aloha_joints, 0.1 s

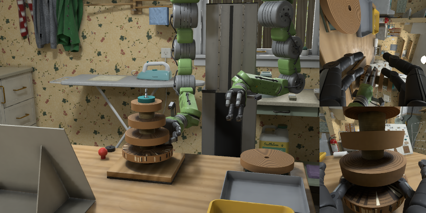R joints -15 -18 26 75 72 41 0, 611 -208 973, 94 -35 -3, -35 -94 0, 126, tips 18 -95 134, 18 94 135, -18 43 147, -18 -42 147. L joints -44 -31 5 130 111 57 40, 448 53 1031, 96 -9 -27, 27 -3 96, 38, tips 18 28 146, 18 -27 146, -18 -27 146, -18 27 146. Torso joints 790. Base. Camera 1856 138 1391, -94 -25 -24, -25 97 -2
[-0.772, -0.539, 0.079, 2.264, 1.933, 0.988, 0.696, 0.30, 0.018, 0.028, 0.146, 0.018, -0.027, 0.146, -0.018, -0.027, 0.146, -0.018, 0.027, 0.146, -0.254, -0.318, 0.457, 1.307, 1.259, 0.711, -0.008, 1.00, 0.018, -0.095, 0.134, 0.018, 0.094, 0.135, -0.018, 0.043, 0.147, -0.018, -0.042, 0.147, 0.790, 0.000, 0.000, 0.000]

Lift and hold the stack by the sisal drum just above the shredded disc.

[-0.772, -0.539, 0.079, 2.264, 1.934, 0.987, 0.696, 0.30, 0.018, 0.028, 0.147, 0.018, -0.027, 0.146, -0.018, -0.027, 0.146, -0.018, 0.027, 0.146, -0.212, -0.253, 0.448, 1.254, 1.268, 0.662, 0.007, 1.00, 0.018, -0.098, 0.132, 0.018, 0.099, 0.132, -0.018, 0.043, 0.146, -0.018, -0.043, 0.147, 0.790, 0.000, 0.000, 0.000]
